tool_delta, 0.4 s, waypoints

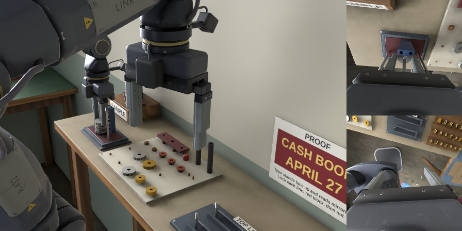R -10 267 555, 0 100 0, 78 0 -62, 110. L -213 513 1130, 0 100 0, 55 0 -84, 41. Camera 567, 0 41 91, 100 0 0

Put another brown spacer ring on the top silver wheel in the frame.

R500500500 L500501486500500502501
